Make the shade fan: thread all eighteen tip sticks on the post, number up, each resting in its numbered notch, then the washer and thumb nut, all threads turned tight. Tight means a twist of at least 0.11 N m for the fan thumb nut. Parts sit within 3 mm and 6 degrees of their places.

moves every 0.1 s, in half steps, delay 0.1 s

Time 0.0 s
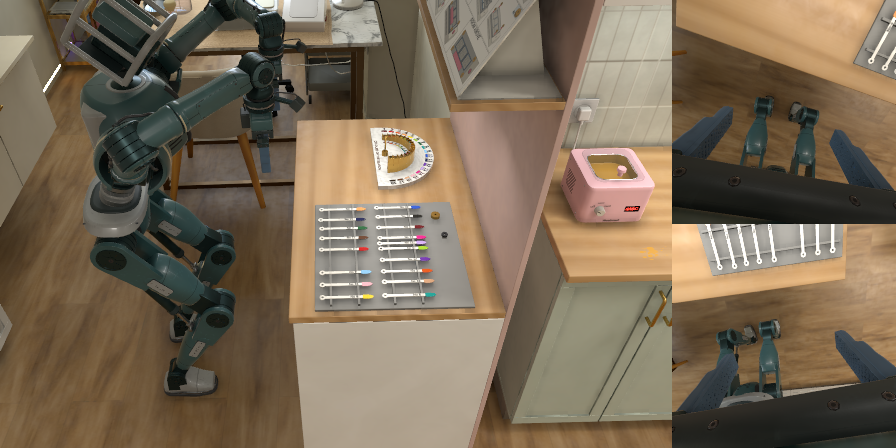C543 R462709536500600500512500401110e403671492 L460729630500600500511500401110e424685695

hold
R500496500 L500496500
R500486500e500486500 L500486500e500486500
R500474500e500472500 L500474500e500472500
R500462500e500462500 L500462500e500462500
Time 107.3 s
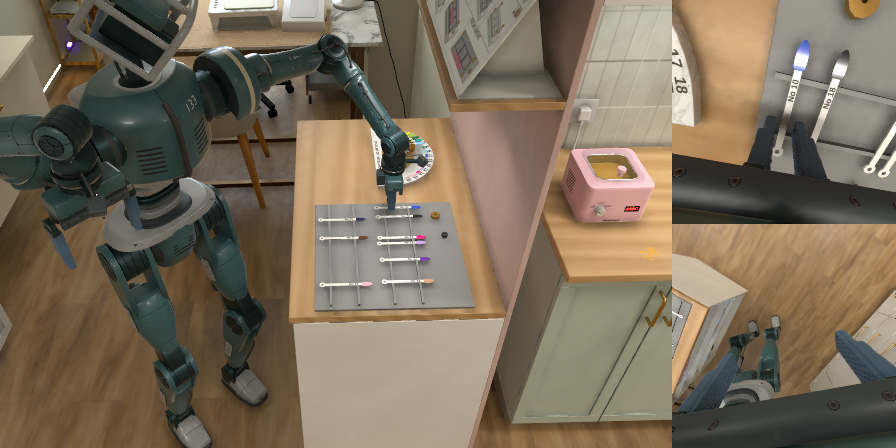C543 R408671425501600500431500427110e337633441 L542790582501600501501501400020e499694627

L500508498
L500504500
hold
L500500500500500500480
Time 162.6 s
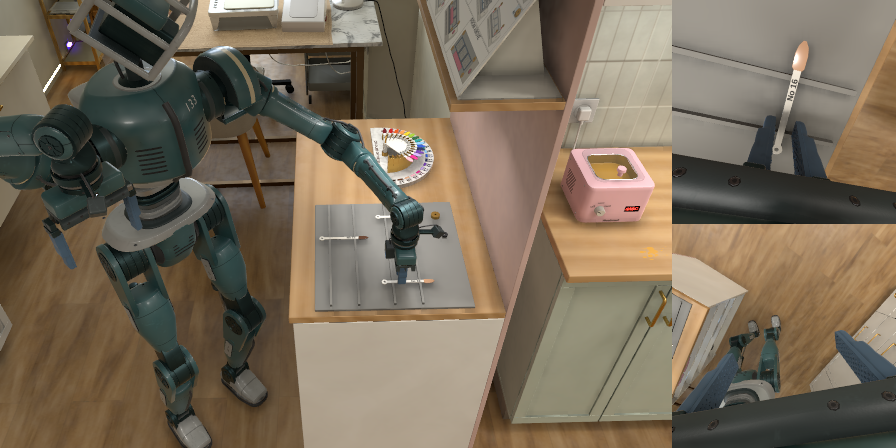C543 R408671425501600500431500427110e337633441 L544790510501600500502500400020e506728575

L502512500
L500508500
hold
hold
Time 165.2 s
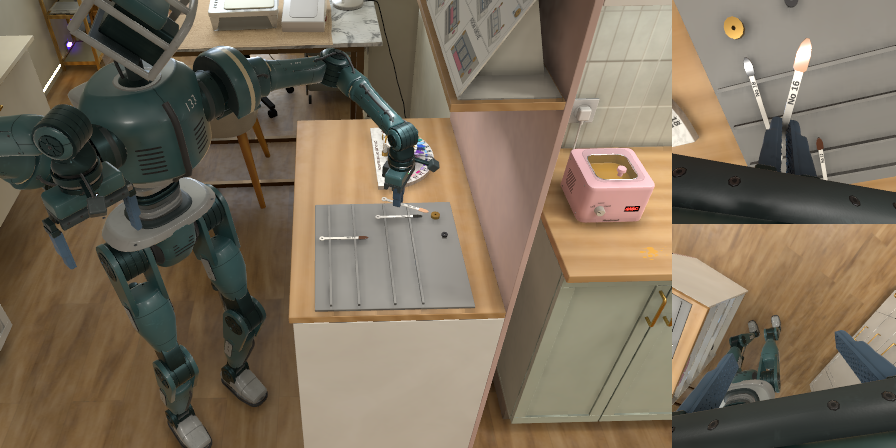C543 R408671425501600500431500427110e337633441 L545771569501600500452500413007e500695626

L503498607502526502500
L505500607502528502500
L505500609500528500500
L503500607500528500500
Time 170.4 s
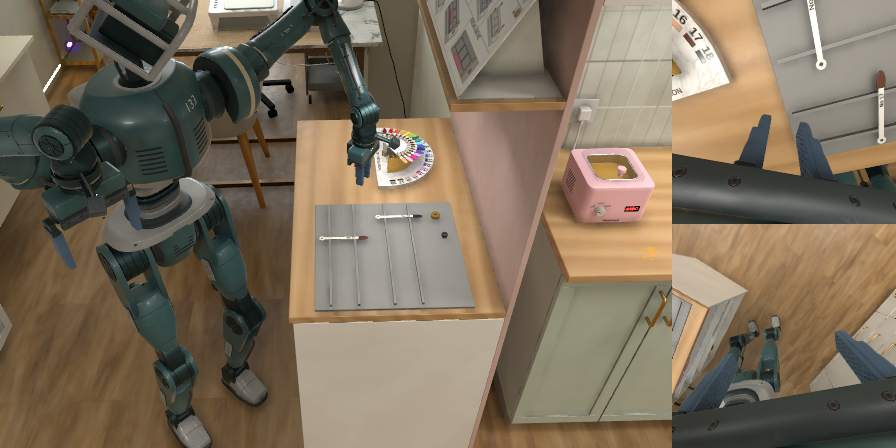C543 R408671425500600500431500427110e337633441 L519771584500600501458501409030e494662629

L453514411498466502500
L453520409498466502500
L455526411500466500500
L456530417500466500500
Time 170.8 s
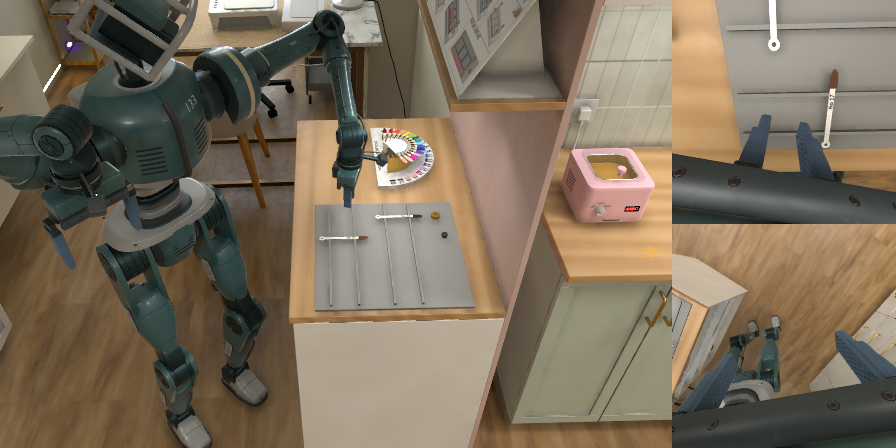C543 R408671425500600500431500427110e337633441 L509776564499600500482500402030e498686629

L463538428500472500500
L470542441500478500500
L480540462500486500500
L490532481500494500500
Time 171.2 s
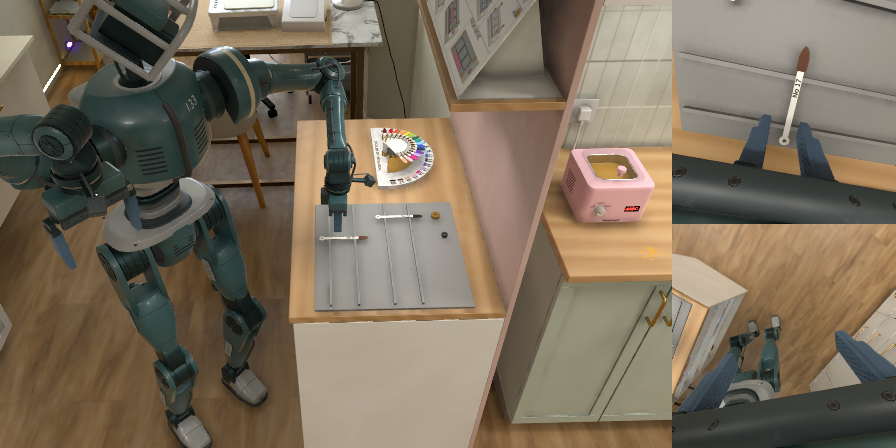C543 R408671425501600500431500427110e337633441 L503784551500600500499500400030e496712624

L497518494
hold
hold
L500508502498500498490
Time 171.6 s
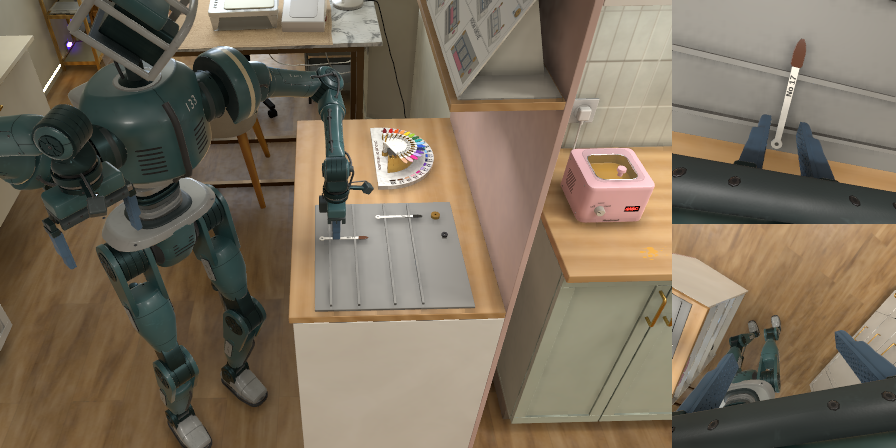C543 R408671425501600500431500427110e337633441 L502786551500600500500500400030e496714623

L502516502
L502520502
L502520500
L502516500
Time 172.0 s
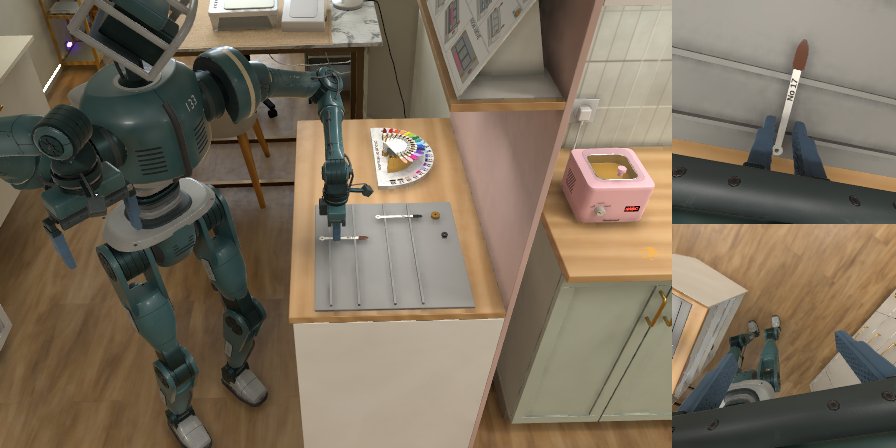C543 R408671425501600500431500427110e337633441 L503790551501600500500500400020e495715623

L500510500
L500506500
L500504500
hold
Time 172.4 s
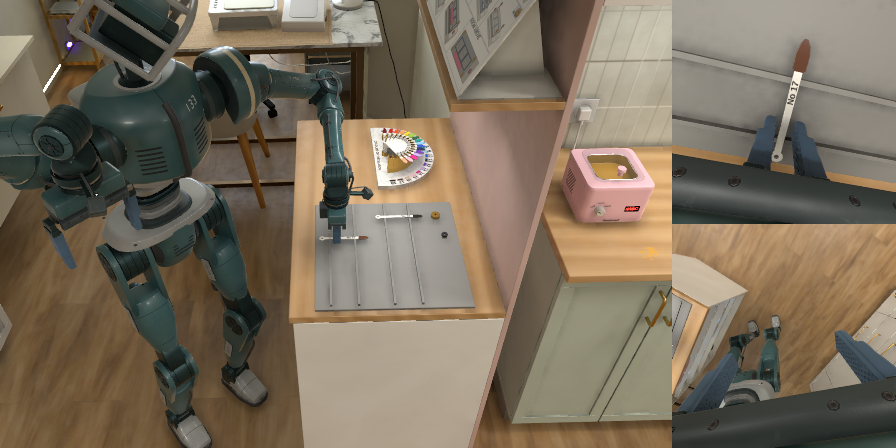C543 R408671425501600500431500427110e337633441 L503792551501600500500500400020e495716623

hold
L500500500500498500480
hold
hold
hold
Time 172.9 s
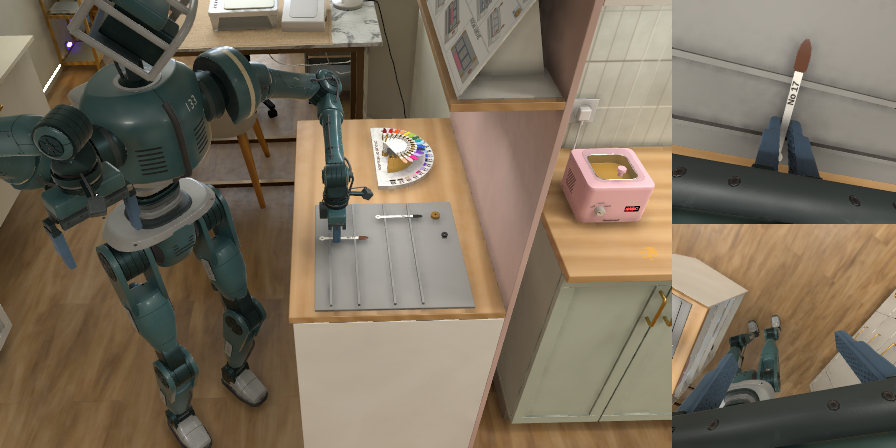C543 R408671425501600500431500427110e337633441 L503792551500600500501500400007e495716623

hold
hold
L504482504500504500500
L507464513500506500500
L517450534500514500500
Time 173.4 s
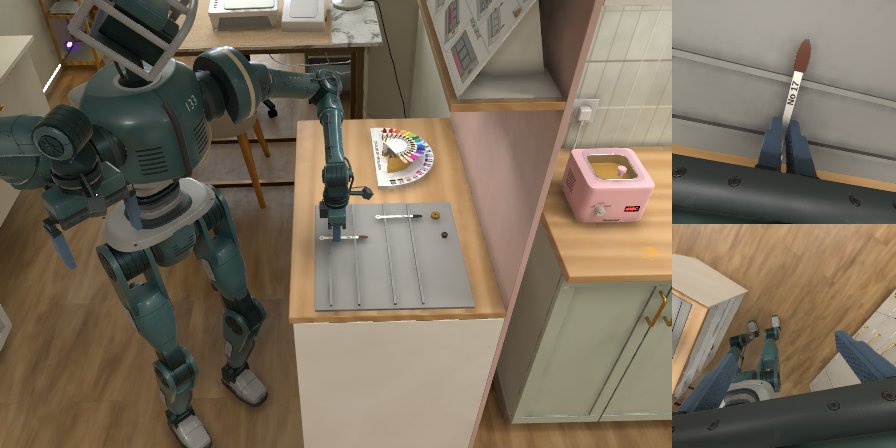C543 R408671425500600500431500427110e337633441 L503789552501600500499500400007e496713624

L526444557500524500500
L535448574500532500500
L540458580500536502500
L544466585502536502500
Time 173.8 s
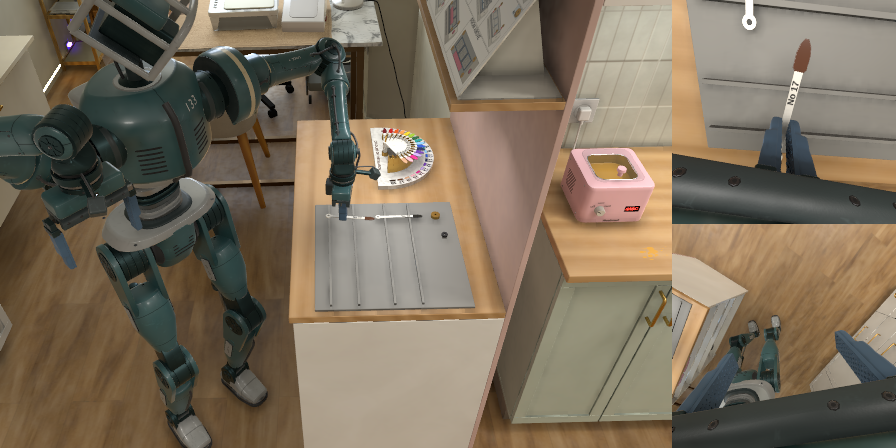C543 R408671425501600500431500427110e337633441 L509778565501600500480500402007e498682629

L544472585502536500500
L544478585500538500500
L545482587500538500500
L543486587500538500500
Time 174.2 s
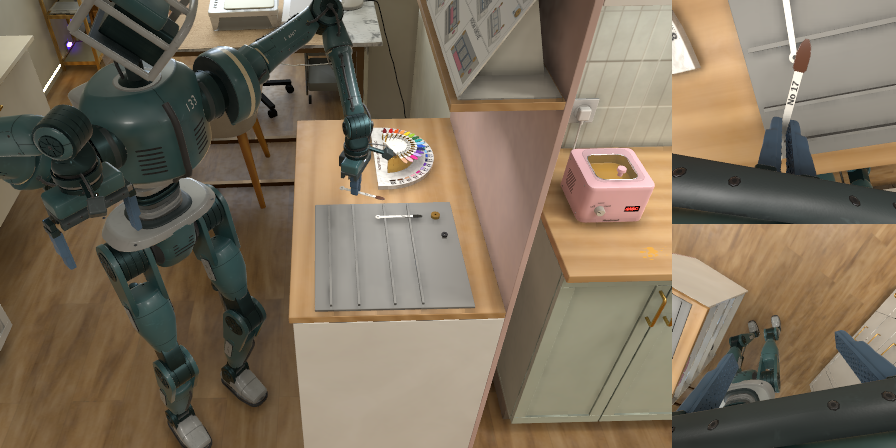C543 R408671425501600500431500427110e337633441 L519773584500600500454500411007e495660627

L543490587500538500500
L544494585500538500500
L542498585502538500500
L542500585502538500500
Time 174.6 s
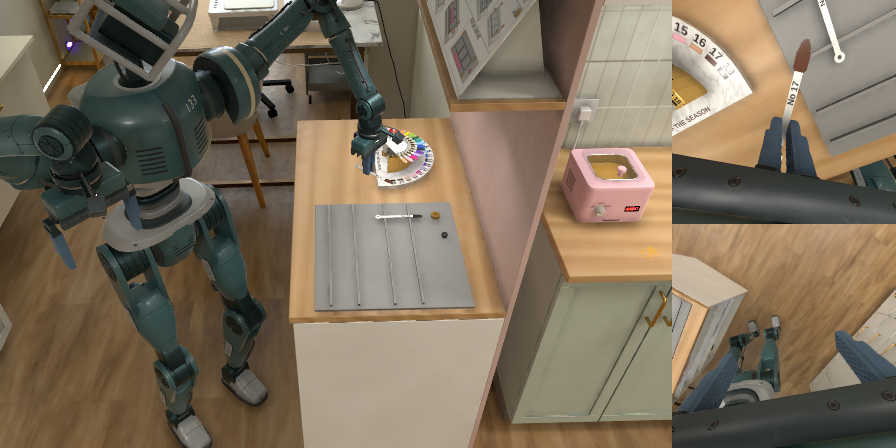C543 R408671425501600500431500427110e337633441 L528770603500600500431500428007e491656629

L541500587500540500500
L542502585500540500500
L542504585500538500500
L540504579502536500500
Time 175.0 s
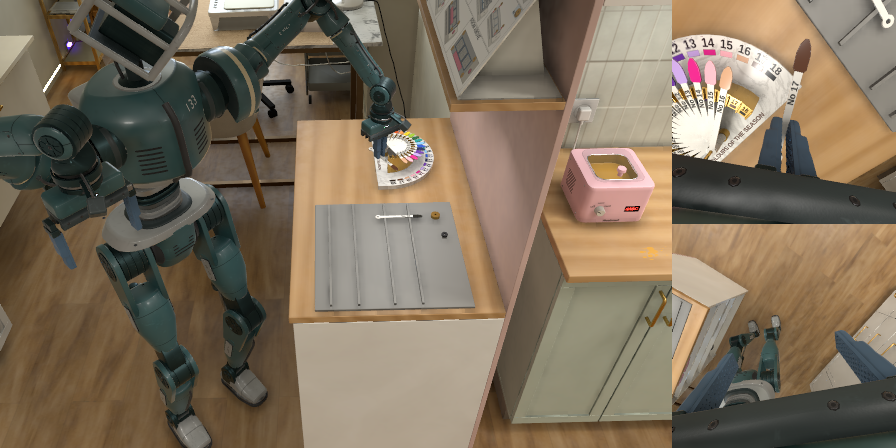C543 R408671425501600500431500427110e337633441 L538771622499600500413499450007e488662633

L535506570502534498500
L527506553500524498500
L517504534500516500500
L508504517
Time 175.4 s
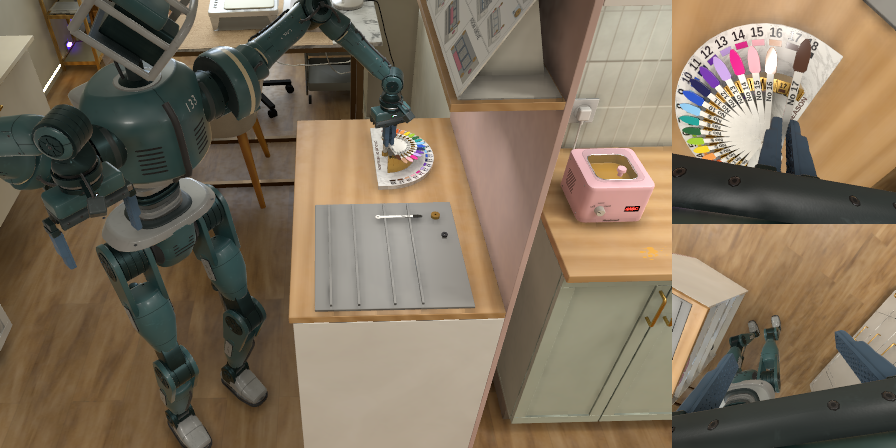C543 R408671425501600500431500427110e337633441 L544772635500600500405500469007e489667635

L503504508502504500500
L502502502
hold
hold
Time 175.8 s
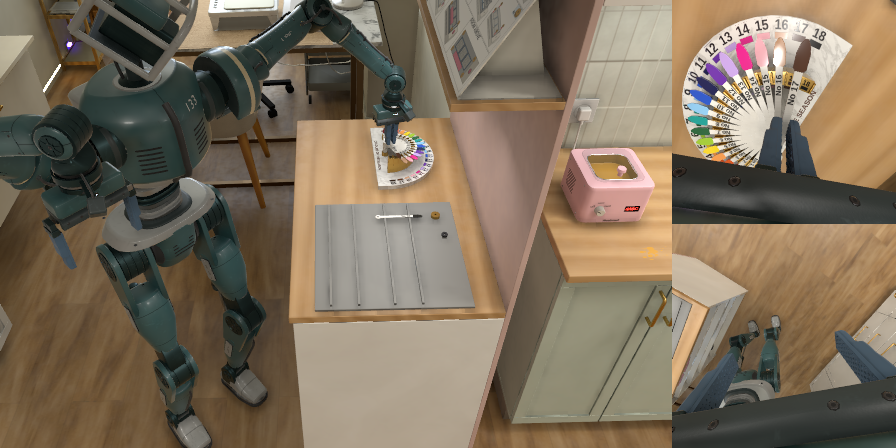C543 R408671425501600500431500427110e337633441 L545772637499600501404500472007e489668635

hold
L500502500
L500504500
L500506500
L500506500
L500506502
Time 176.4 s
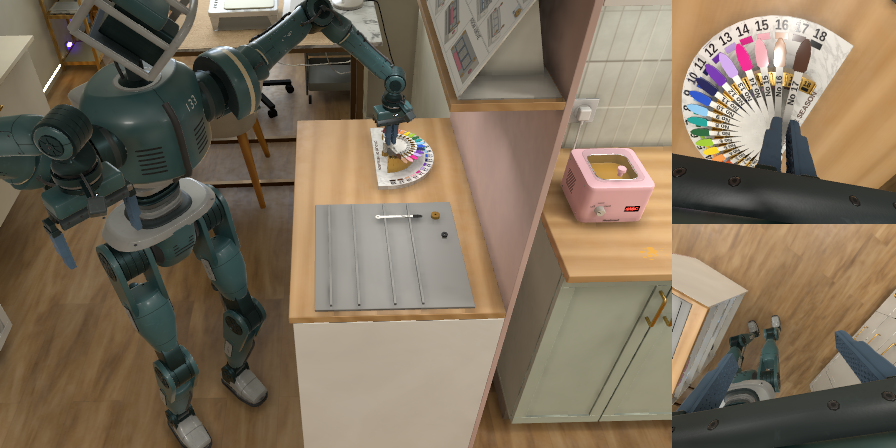C543 R408671425501600500431500427110e337633441 L545773637499600501404500472007e490669635

L500508502
L500510500
L502510500
L500508500
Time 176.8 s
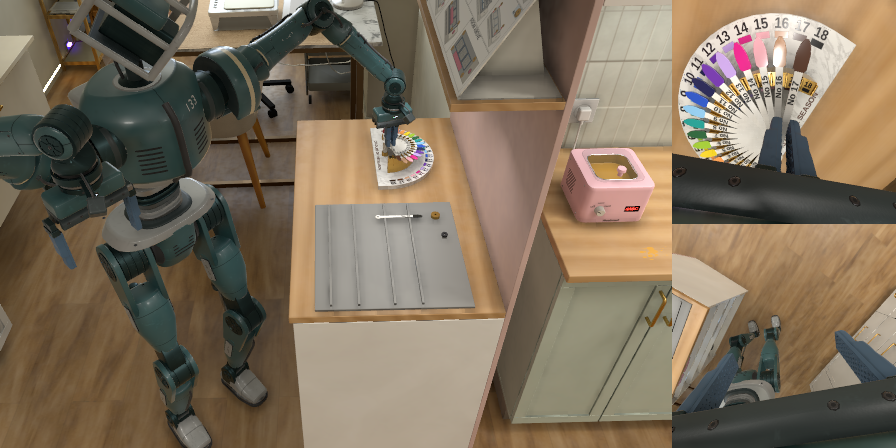C543 R408671425501600500431500427110e337633441 L545775637499600501404500472007e490670635

L500508500
L500510500
L500508500
L500506500
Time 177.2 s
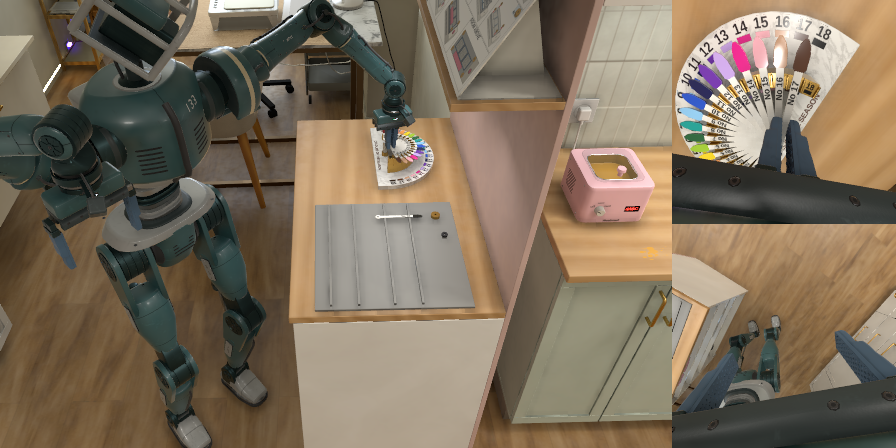C543 R408671425501600500431500427110e337633441 L545777637499600501404500472007e491671634

L500504500500500500510
L500502500500500500507
hold
hold
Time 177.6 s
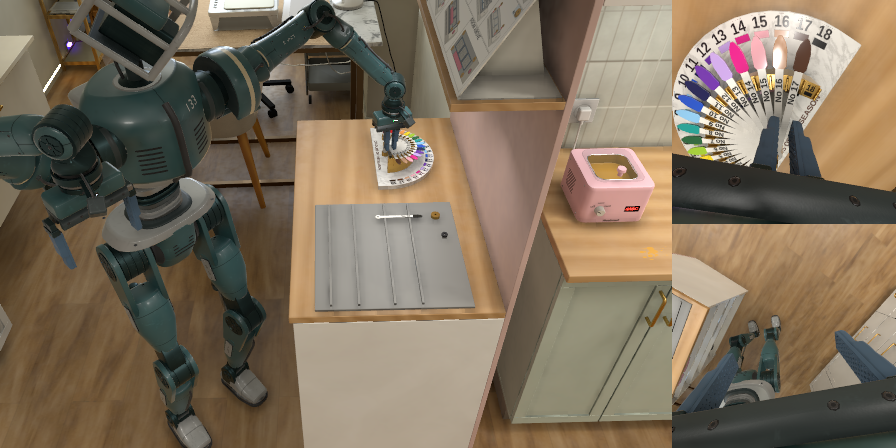C543 R408671425501600500431500427110e337633441 L545778637499600501404500472014e491672634

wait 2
L499486492500494500516
L498474480500488500500
L498472464500480500500
L497476449500472500500
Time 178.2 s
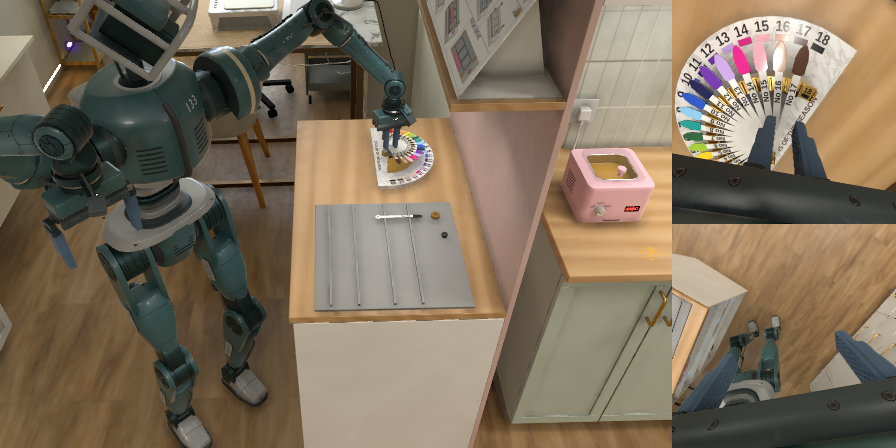C543 R408671425501600500431500427110e337633441 L545774634499600501406500466029e490668634

L498482441500466500500
L498488438498464500500
L498492438498462500500
L497494435500462500500
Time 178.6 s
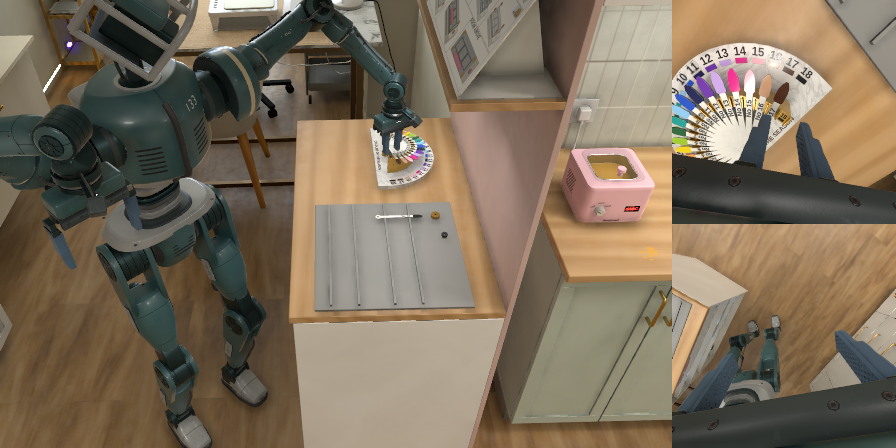C543 R408671425500600500431500427110e337633441 L545771621500600501418500443030e491666633

L497498435500464500500
L497502435500462500500e513504489
L498504438500462500500
L497508435498462500500
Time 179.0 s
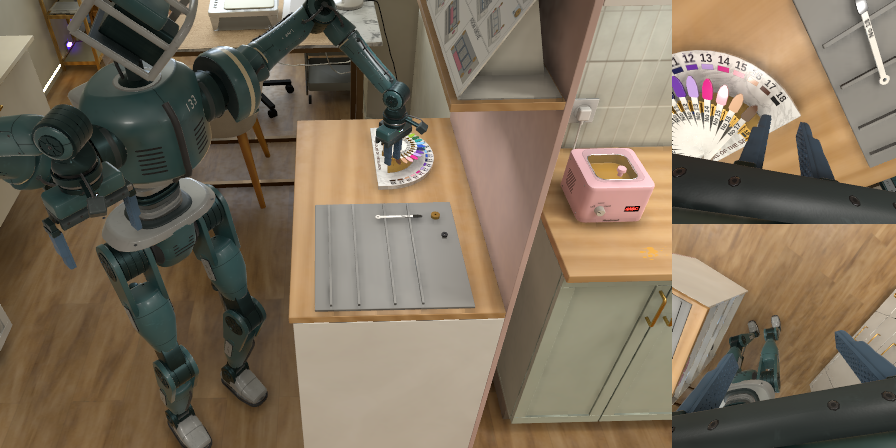C543 R408671425500600500431500427110e337633441 L544770607500600501437501423030e493667631

L497508435498462500500
L496510437500462500500
L498514438500462500500
L499518436500464500500
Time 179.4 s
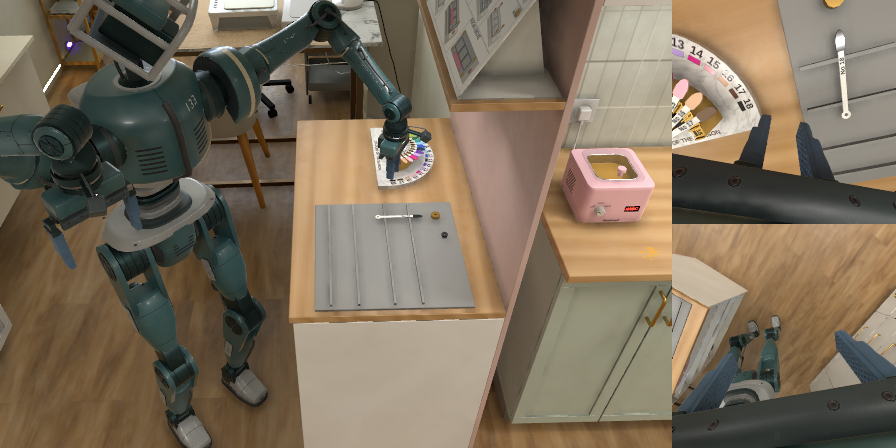C543 R408671425500600500431500427110e337633441 L544773593500600501461501408030e496675630

L499522436500464500500
L496528437500462500500
L498536441500464498500
L499542450500470498500
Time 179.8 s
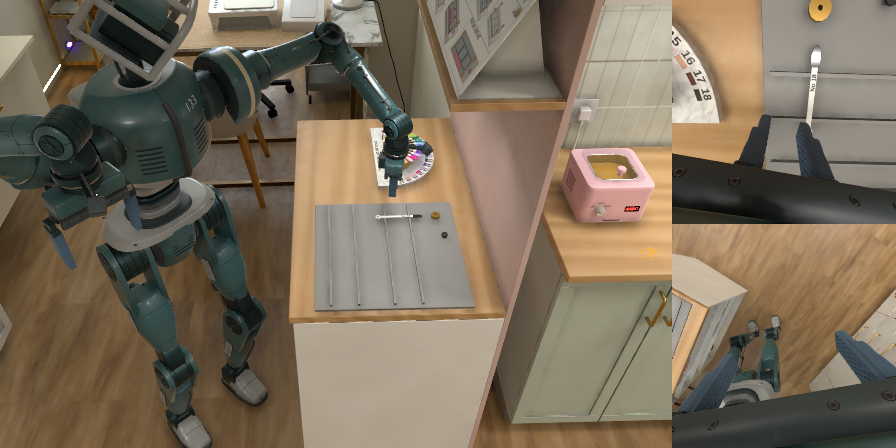C543 R408671425501600500431500427110e337633441 L543778579500600501488501401030e498692628

L497540466500482500500
L498532482500490500500
L499518494
hold
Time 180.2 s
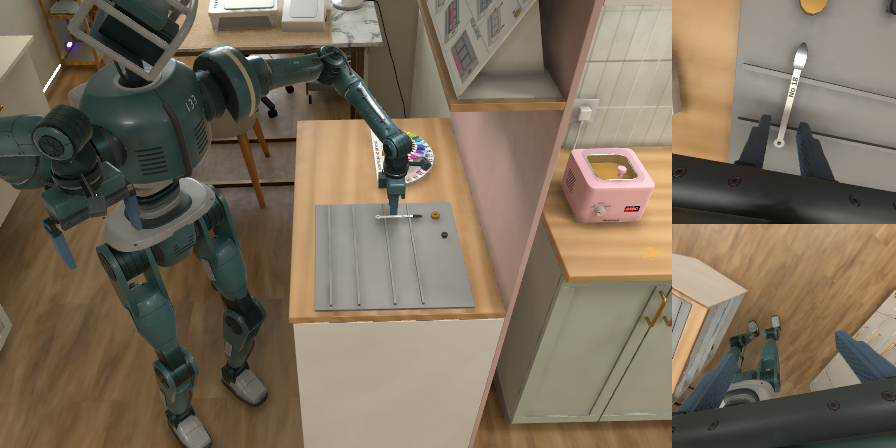C543 R408671425501600500431500427110e337633441 L543786573500600501501501400030e499702625

hold
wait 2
L500508500500500500490
L500516500
L500522500
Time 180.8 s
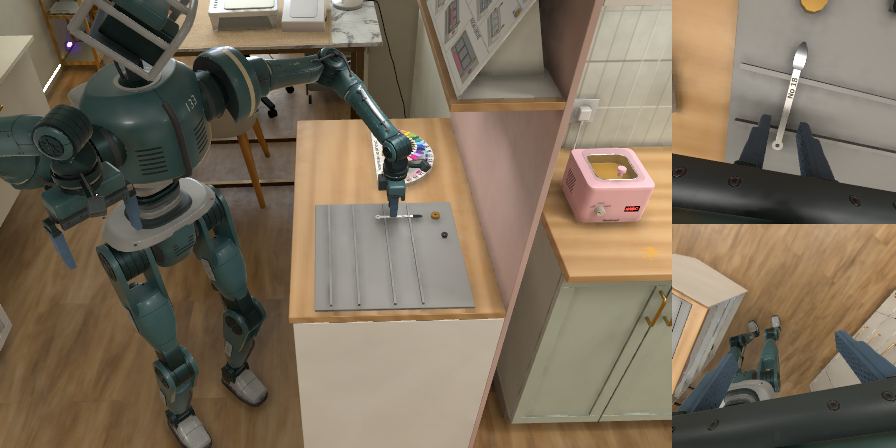C543 R408671425501600500431500427110e337633441 L543787573501600501501501400024e499703625

L500522498
L500516498
L500510500
L500506500
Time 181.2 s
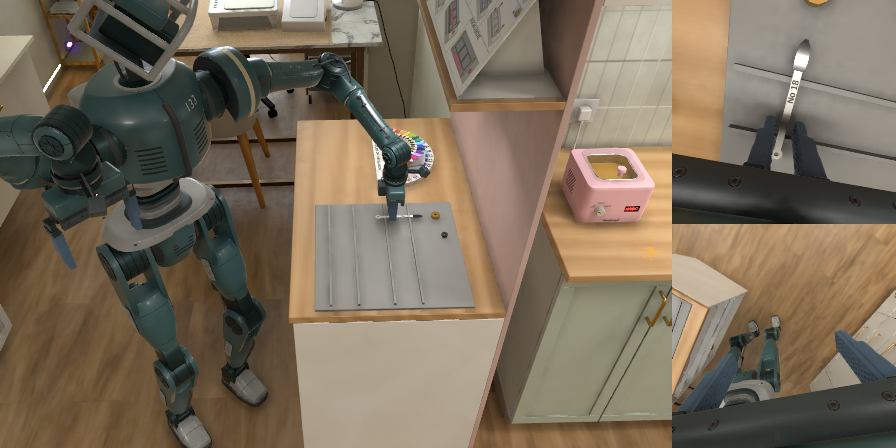C543 R408671425501600500431500427110e337633441 L543791573501600501501501400020e499705624

L500504500
hold
hold
L500500500500500500480
hold
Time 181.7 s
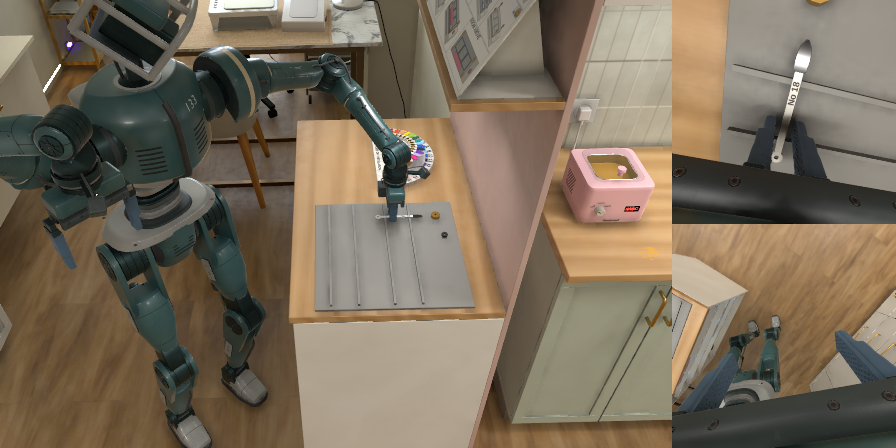C543 R408671425501600500431500427110e337633441 L543792573501600501501501400020e499706624

hold
hold
hold
hold
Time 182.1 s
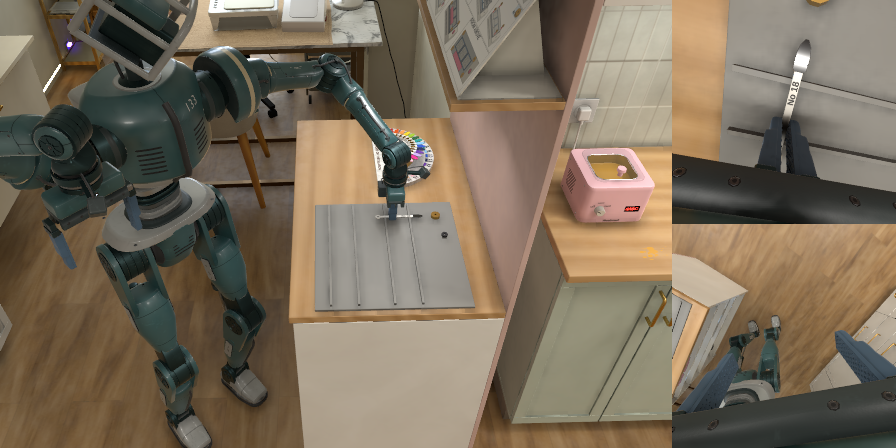C543 R408671425501600500431500427110e337633441 L543792573501600501501501400007e499706624

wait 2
L500482502500504500500
L501462510500508500500
L501448526500516500500
L500444542500526500500
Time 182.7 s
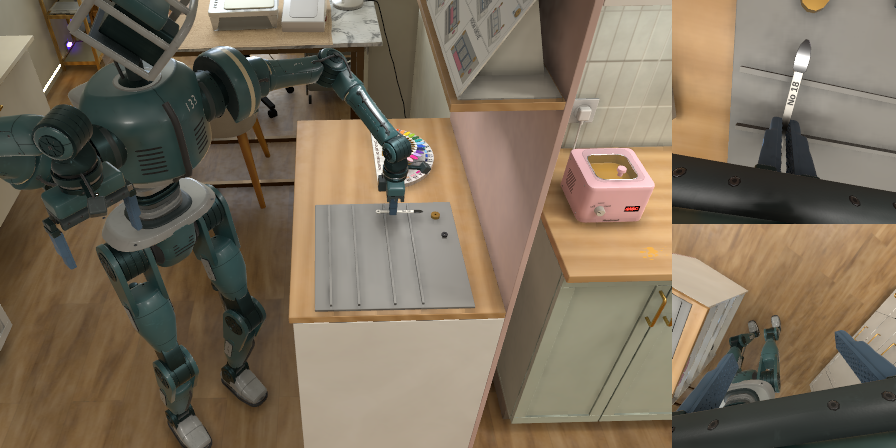C543 R408671425500600500431500427110e337633441 L543785575501600501494501400007e499698627

L501450552500534500500
L500460556500536502500
L500468558500538502500
L502474557500538500500
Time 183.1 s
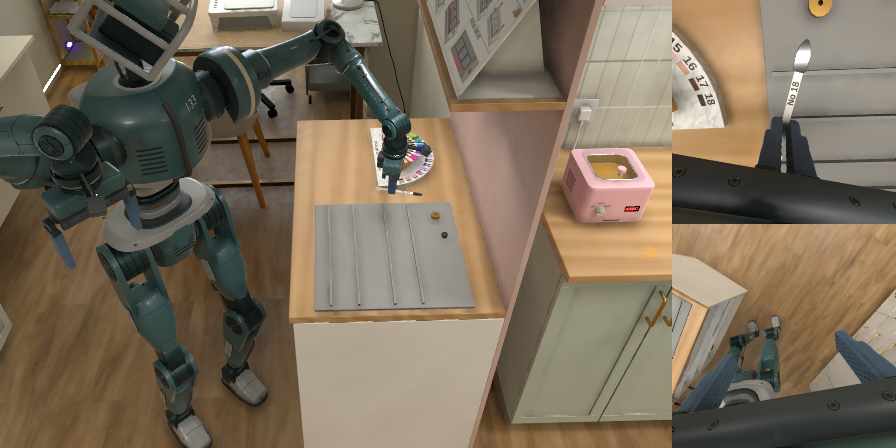C543 R408671425500600500431500427110e337633441 L543776587501600500468501405007e497679630

L500480556500536500500
L500484556500538500500
L502488557500538500500
L502490557500538500500
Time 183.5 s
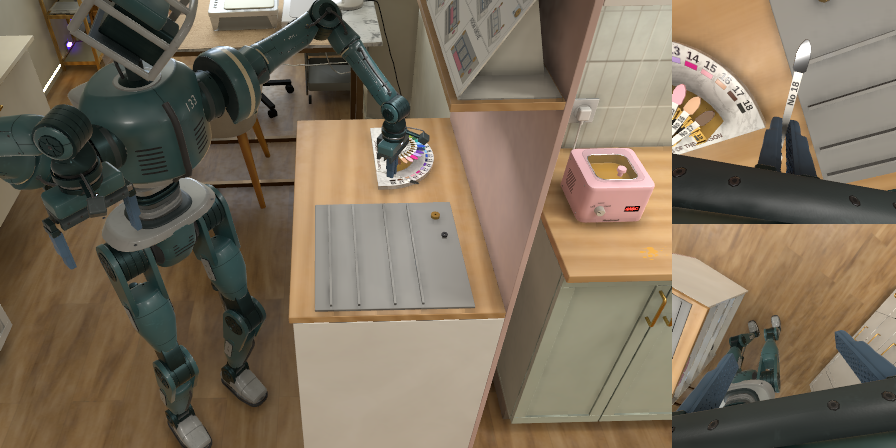C543 R408671425501600500431500427110e337633441 L543772600501600500442501418007e495668630

L500492556500538500500
L500494556502538500500
L500498558502538500500
L500500556500538500500
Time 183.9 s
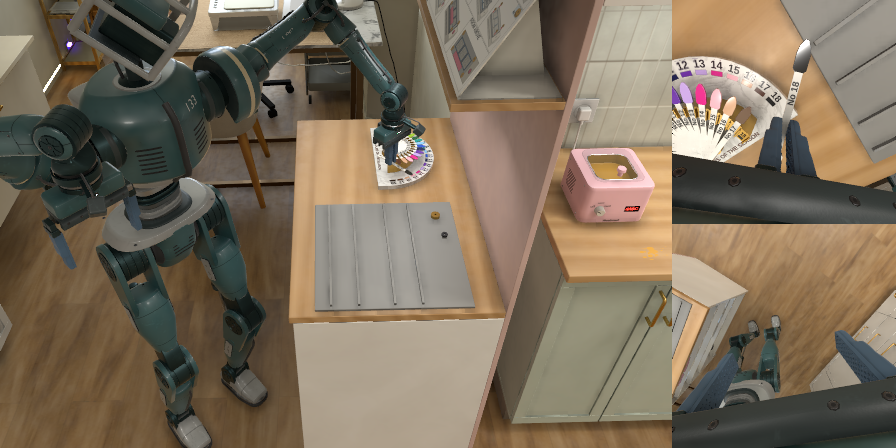C543 R408671425501600500431500427110e337633441 L543770612500600501422501438007e492664631

L502500557500538500500
L502500557502538500500
L500502556502538500500
L500504556500538500500
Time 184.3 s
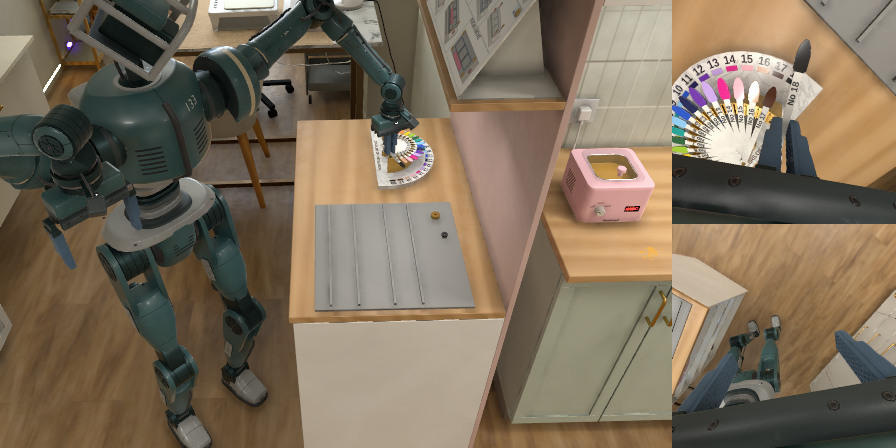C543 R408671425501600500431500427110e337633441 L543771625500600501407501463007e490664633

L501504552500534500500
L501506546500532500500
L501506534502524500500
L500506522502516500500
